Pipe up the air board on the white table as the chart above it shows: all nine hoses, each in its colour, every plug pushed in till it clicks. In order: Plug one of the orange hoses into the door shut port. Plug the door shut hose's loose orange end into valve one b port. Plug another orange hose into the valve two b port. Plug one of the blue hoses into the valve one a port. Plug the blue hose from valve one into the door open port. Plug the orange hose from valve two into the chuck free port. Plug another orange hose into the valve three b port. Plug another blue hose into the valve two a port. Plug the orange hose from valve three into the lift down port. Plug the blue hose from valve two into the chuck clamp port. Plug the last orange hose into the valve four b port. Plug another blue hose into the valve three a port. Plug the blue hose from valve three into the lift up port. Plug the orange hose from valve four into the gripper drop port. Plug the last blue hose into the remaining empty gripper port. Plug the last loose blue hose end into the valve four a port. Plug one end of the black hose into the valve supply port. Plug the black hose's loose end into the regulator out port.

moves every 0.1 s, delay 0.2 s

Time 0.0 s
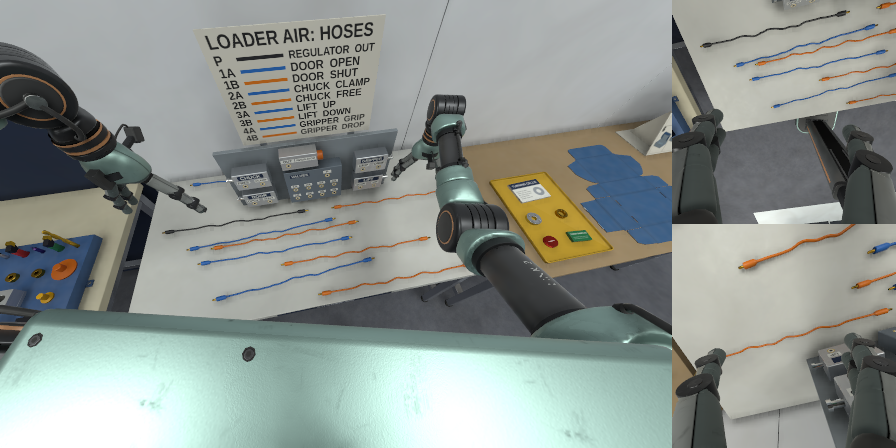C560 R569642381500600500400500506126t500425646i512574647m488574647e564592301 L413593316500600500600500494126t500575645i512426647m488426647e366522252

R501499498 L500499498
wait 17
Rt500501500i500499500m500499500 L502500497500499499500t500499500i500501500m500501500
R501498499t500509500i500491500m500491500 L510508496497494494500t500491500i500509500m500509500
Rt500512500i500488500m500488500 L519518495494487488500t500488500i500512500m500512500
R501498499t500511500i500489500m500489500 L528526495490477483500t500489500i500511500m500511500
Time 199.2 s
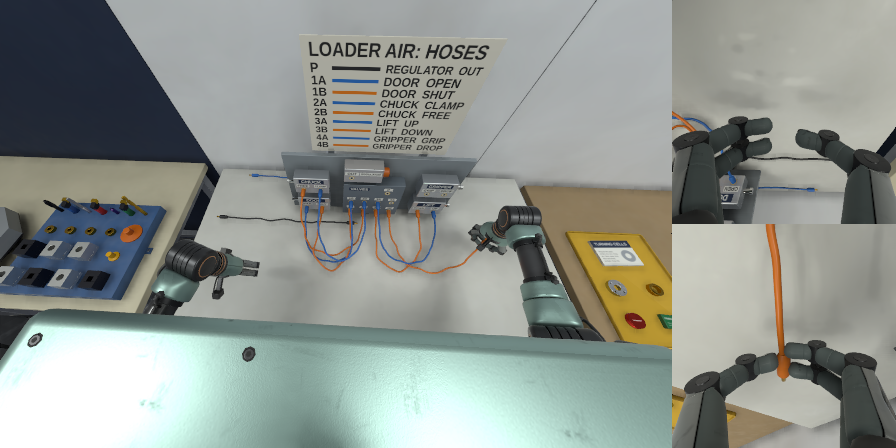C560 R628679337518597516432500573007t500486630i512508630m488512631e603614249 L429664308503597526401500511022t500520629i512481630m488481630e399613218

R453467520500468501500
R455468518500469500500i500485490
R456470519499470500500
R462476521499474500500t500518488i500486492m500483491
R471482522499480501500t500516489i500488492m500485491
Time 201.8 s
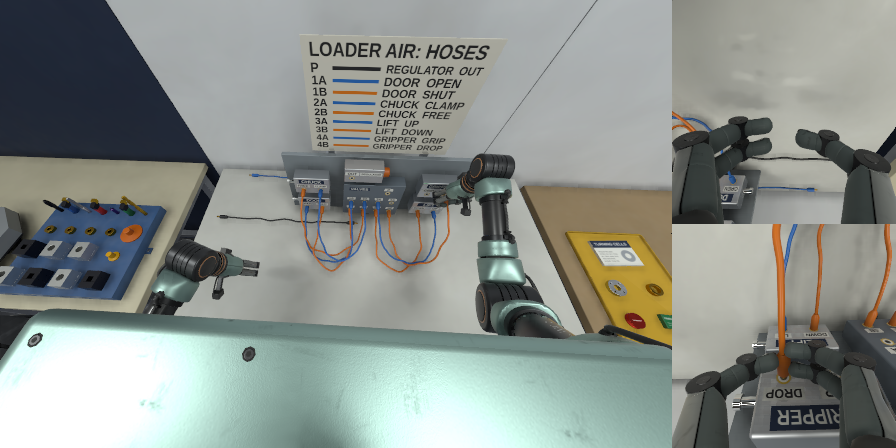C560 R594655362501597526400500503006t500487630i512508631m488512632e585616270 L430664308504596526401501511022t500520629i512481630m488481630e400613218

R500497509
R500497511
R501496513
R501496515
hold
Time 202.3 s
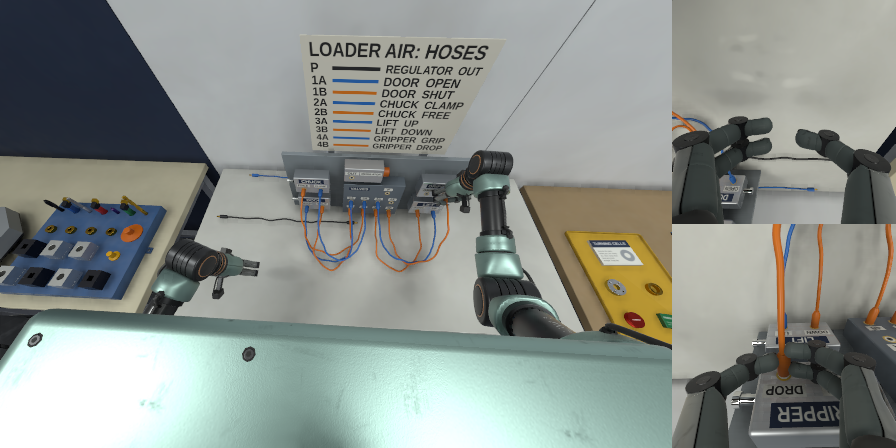C560 R594655364501597525400500503006t500487630i512508631m488512632e584615273 L429664308504596526401501511022t500520629i512481630m488481630e400613220

R500501503500500500500
hold
hold
R500500500
hold
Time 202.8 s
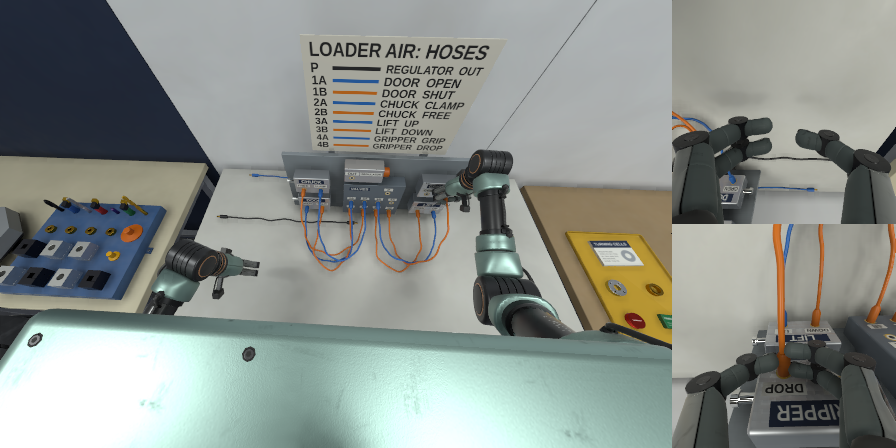C560 R594656364501597525400500503006t500487630i512508631m488512632e584615272 L429664308504597526401501511022t500520629i512481630m488481630e400613218

hold
R500500500 L495498500500498500500
R500500499t500515489i500489492m500486491 L489496501500495500500
Rt500504496i500500497m500497496 L482494502500487499500
Rt500495500i500509499m500506499 L477493503500478498500
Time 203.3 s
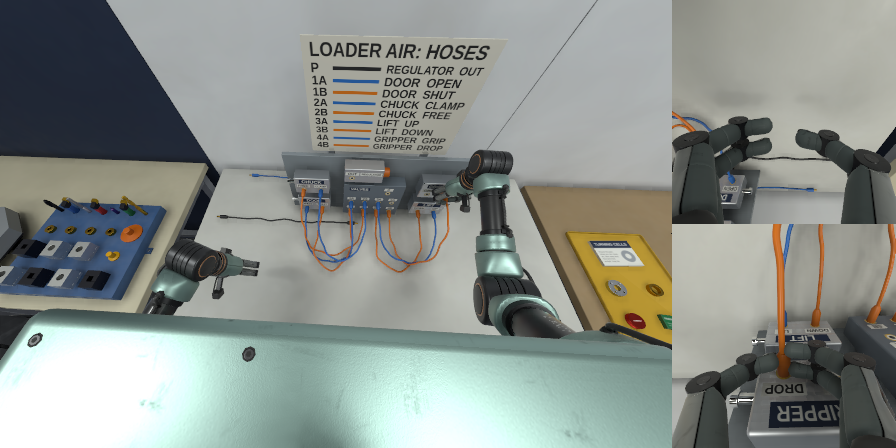C560 R595656364501597525400500503006t500487630i512508631m488512632e584615272 L429664308503597526401501510022t500520629i512481630m488481630e398612219

R500500498t500493501i500511500m500508499 L474493503500471498500
R500498498t500492501i500511500m500508500 L474493503501467498500
R500493495t500495500i500505500m500504500 L475493502501466498500
R500488492t500499499 L475492503501465498500
R499483485i500499500 L475492503501465498500
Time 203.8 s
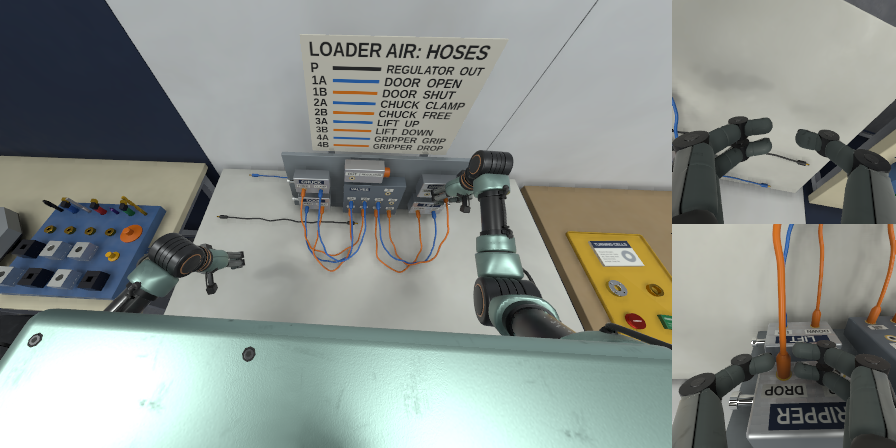C560 R595656364501597525400500503020t500481630i512518631m488518630e585615272 L417661309496597526404503471022t500520629i512481630m488481630e383600224

R497481477 L475493504501465499500
R493486464 L475493504502466499500
R490494450 L474492504502465499500
R488500442 L475492502502466499500
R486502439 L475493503502465500500
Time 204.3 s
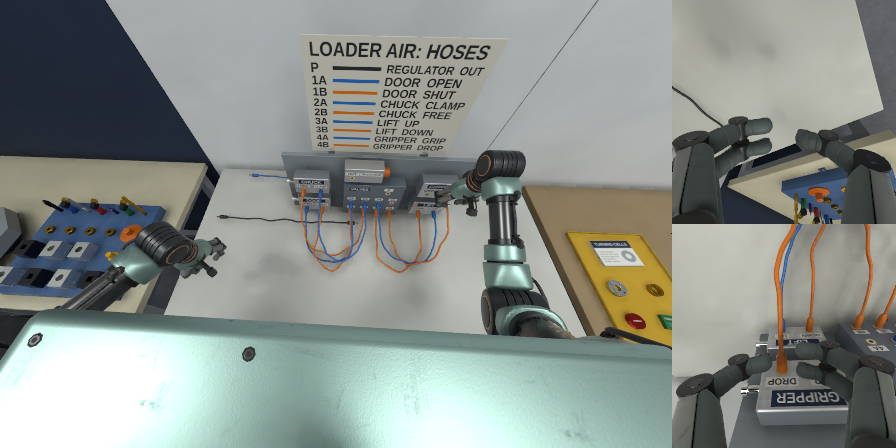C560 R593648354501597525400500503022t500480629i512519630m488519630e588617264 L404658312483596521439507421022t500520629i512481630m488481630e374590231

R486502439499500501500 L475492503502465500500
R486503438 L474492504502465499500
R486503440 L474492504503466500500
R486503442 L474493503503465500500
R488502449 L474492502503466500500
